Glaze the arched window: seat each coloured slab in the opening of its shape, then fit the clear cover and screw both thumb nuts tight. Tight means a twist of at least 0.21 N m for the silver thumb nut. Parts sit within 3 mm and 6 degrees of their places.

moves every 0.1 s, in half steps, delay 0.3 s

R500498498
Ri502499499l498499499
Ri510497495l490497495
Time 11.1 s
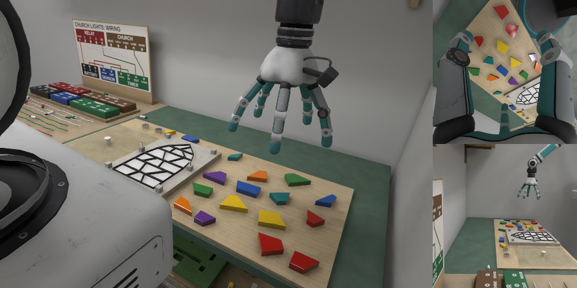C526 R533548371500600500418500558158t500410647i585472647m553573647r447573647l415472647e479423311

Ri519494489l481494489
Ri518494489l482494489
Ri516495489l484495489
Ri512496491l488496491
hold
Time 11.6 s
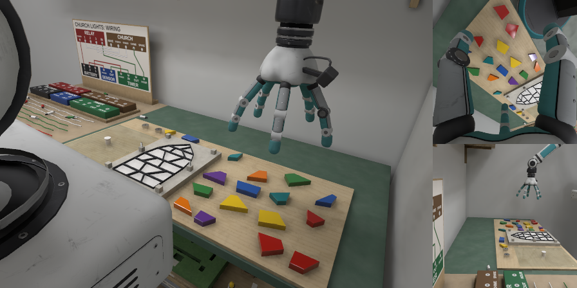C526 R533548371500600500418500558158t500410647i595469642m553573647r447573647l405469642e479423311

hold
hold
R504498498500504500500t500504500m498497500r502497500
R512498497500514500500t500507500m496494500r504494500
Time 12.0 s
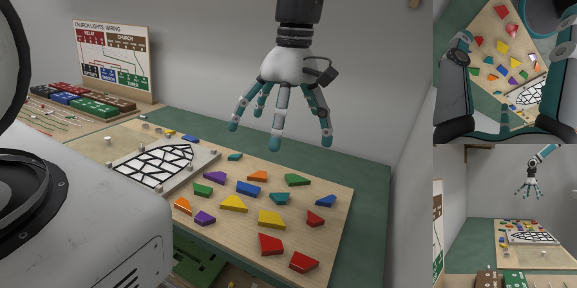C526 R533548371500600500418500558158t500410647i613463629m553573647r447573647l387463629e479423311

R530500500500536500500t500510500m494492500r506492500
R548500504502560500500t500510500m494492500r506492500
R562500505502574500500t500509500m494492500r506492500
R568498504500580500500t500507500m494492500r506492500
R568498504500584500500t500505500m494491500r506491500
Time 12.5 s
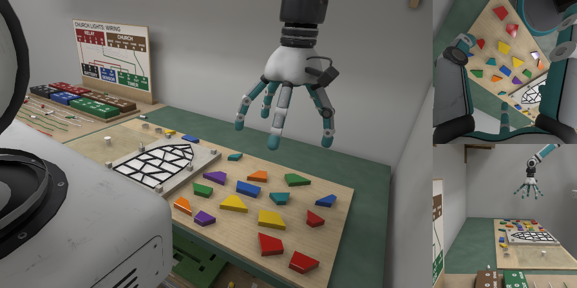C526 R535548371500600500423500564152t500416647i613463629m549568647r451568647l387463629e481423312

R568498504500584498500t500505500m494491500r506491500
R568502504500584498500t500506500m494491500r506491500
R566510507500582500500t500507500m493491500r507491500
R566532507500580500500t500508500m493491500r507491500
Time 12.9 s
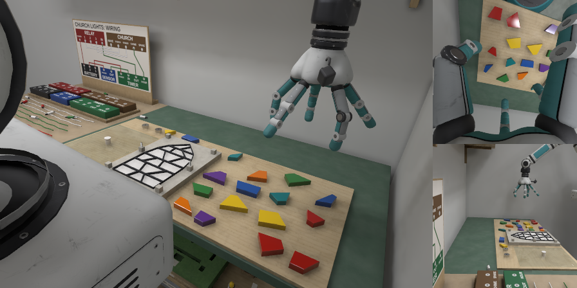C526 R550548373500600500477500597125t500428647i613463629m541556647r459556647l387463629e489428315

R562554505500576498500t500508500m493491500r507491500
R544566504502556498500t500508500m493491500r507491500
R524562501502532498500t500508500m497496500r503496500
R510540499500514498500t500509500m497496500r503496500
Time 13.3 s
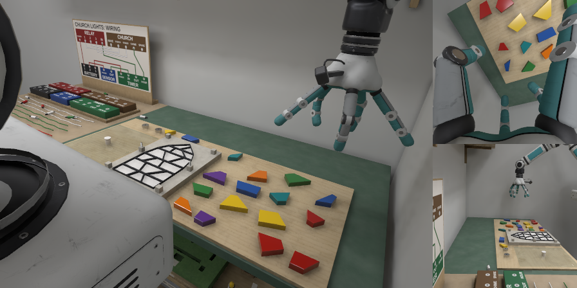C526 R563550375499600500530500595105t500435647i613463629m534547647r466547647l387463629e499434320

R502518498t500510500m497496500r503496500
Rt500510500
R498498498502500500500t500506498i499500501m496494498r504494498l501500501
Rt500501500i500501500m500499500r500499500l500501500
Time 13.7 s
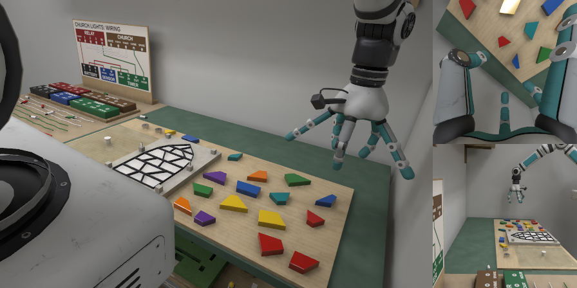C526 R572563376500600500562500578084t500445647i613463629m528539647r472539647l387463629e506442324

Rt500501500i500501500m500499500r500499500l500501500
Ri500500499m501502501r499502501l500500499
Rt500502500i503499497l497499497
hold
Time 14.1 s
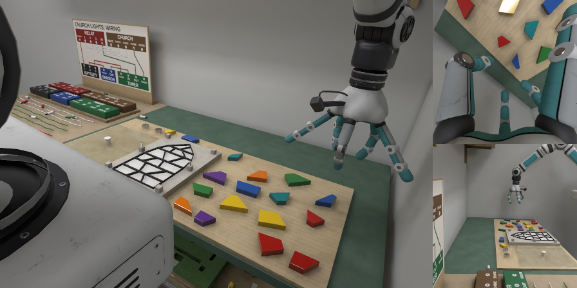C526 R572564376500600500563500578069t500456646i613463629m524533646r476533646l387463629e506442324

R498498496
Ri503499497l497499497
hold
hold
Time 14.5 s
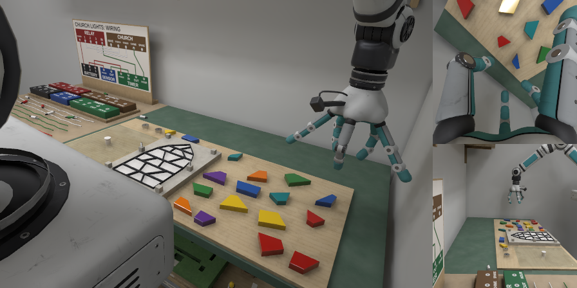C526 R572564376500600500563500578070t500457647i611464631m525535647r475535647l389464631e506442324

B500503500
B502513500
B504527500
B505541500
B506552500
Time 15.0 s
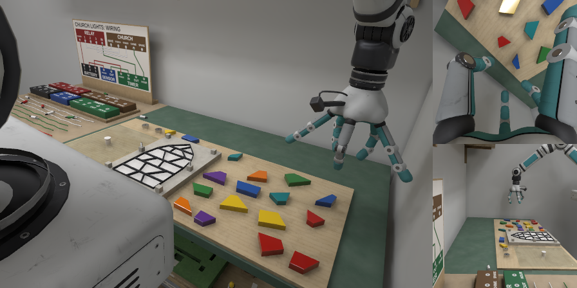C526 R572564376500600500563500578070t500457647i612464630m525535647r475535647l388464630e506442324

B507558500
B508560501
B508559501
B507554500
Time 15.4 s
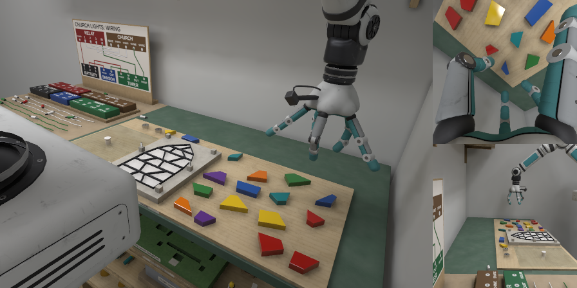C526 R562564384500600500563500578070t500457647i612464630m525535647r475535647l388464630e494442335

B505546500
B504534500
B503520500
hold
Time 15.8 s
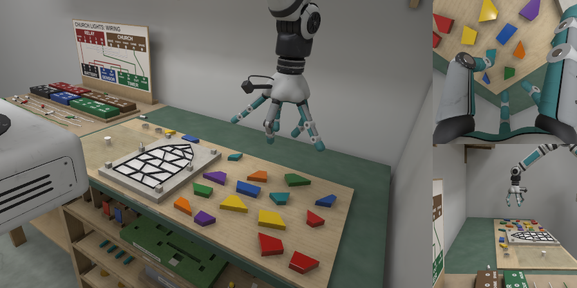C526 R543564402500600500562500578070t500457647i612464630m525535647r475535647l388464630e475442352

hold
hold
hold
hold
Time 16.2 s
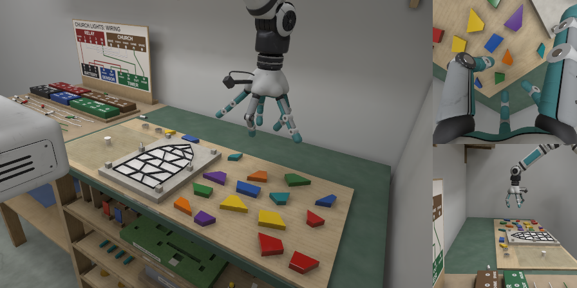C526 R533564411500600500563500578070t500457647i612464630m525535647r475535647l388464630e468442359

hold
hold
hold
R506502498500504500500
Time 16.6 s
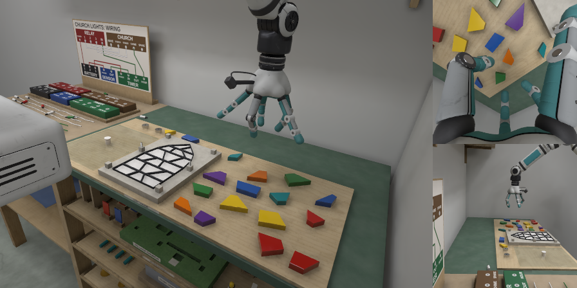C526 R534564410500600500562500578070t500457647i612464630m525535647r475535647l388464630e468442359

R514510499500514500500
R540532500500536500500
R566556503500558500500
R584576504500574500500
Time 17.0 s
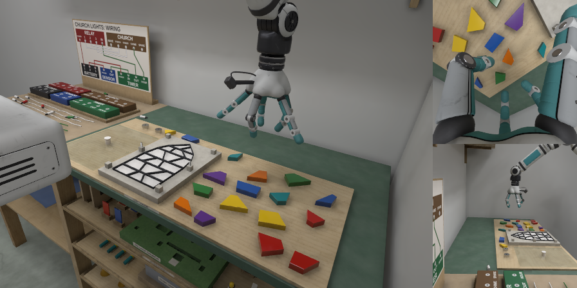C526 R534564410500600500563500577070t500457647i612464630m525535647r475535647l388464630e469442359

R590584503500580500500
R584588502502576498500
R572584500502564498500
R544570500500540498500
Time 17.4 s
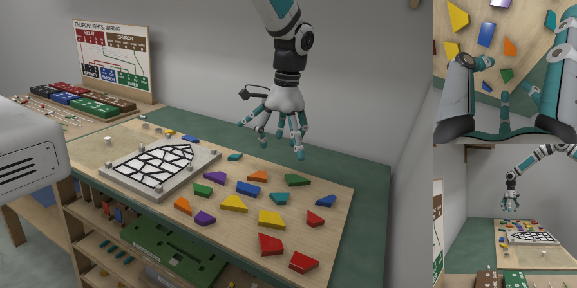C526 R547576411499600499588501547070t500457647i612464630m525535647r475535647l388464630e479455363

R518552501500518498500
R504528500502506498500
hold
hold
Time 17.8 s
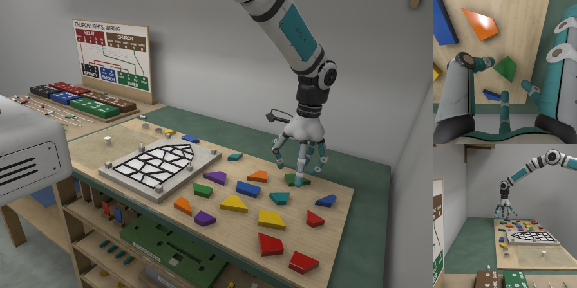C526 R562594412499600499600501504070t500457647i612464630m525535647r475535647l388464630e489477365

R498498500
hold
hold
hold
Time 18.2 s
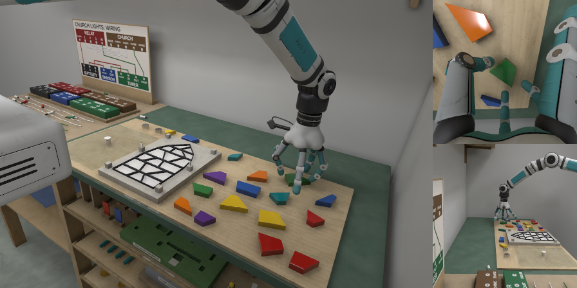C526 R563597412499600500600501501070t500457647i612464630m525535647r475535647l388464630e490479366

R498504496t500503500i501499499m498496500r503496500l499499499
R498512496500500498500t500507500m495493500r505493500
R498518496t500510500m494491499r506491499
R498518498t500511500m493491499r506491499
R500514498t500511500m493491500r507491500
R500506498t500503500m500499500r501499500
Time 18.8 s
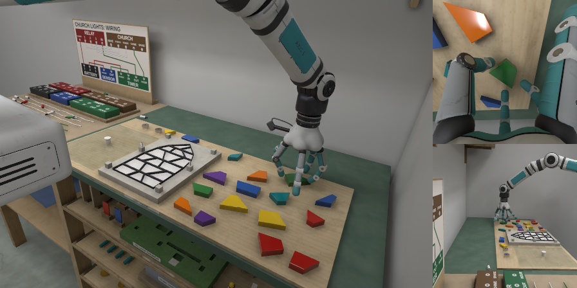C526 R562599412500600500600500501063t500460647i612463630m523532647r477532647l388463630e490480366

R498502498t500501499i499501501m500499499r501500499l501501501
Ri497501502m499499498l503501502
R498502498i497501503l503501503
Ri496501504l504501504
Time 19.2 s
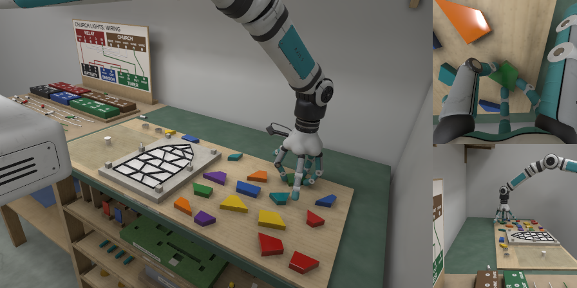C526 R563602412500600500600500501045t500469647i613463629m518525647r482524647l387463629e491482366

Ri495502504l505502504
Ri498501502l502501501
R498498498i499500500l501500500
R498492498i499500501r501500500l501500501
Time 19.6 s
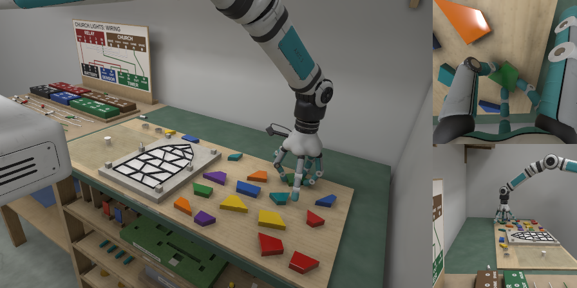C526 R563602412500600500600500501046t500469646i610464632m519525646r482525646l390464632e491482366

R496480500
R480452505500504500500
R460428508500508500500i501500499m498499500
R427432518500514500500
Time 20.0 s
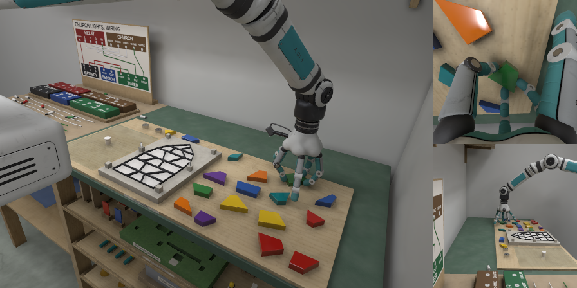C526 R562602412500600500600500501047t500469646i606465635m519525646r482525646l394465634e491482366

R397454525500522500500i502499498
R383478528498526500500i499500500
R381492528498526500500
R379498528500524502500i498501502
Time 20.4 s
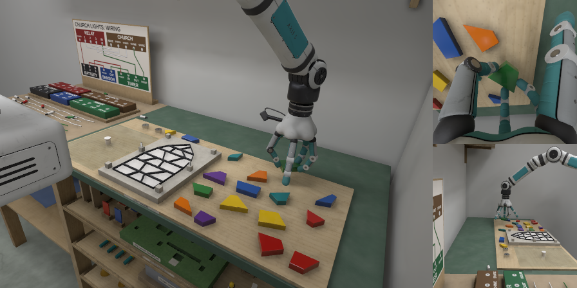C526 R554590414500600500600500495047t500469646i606465635m519526647r482525646l395466636e485468366

R379498528500524502500
R381498528500526502500
R381498528500526502500i499500500
R381498528500526500500i501499499r502500500
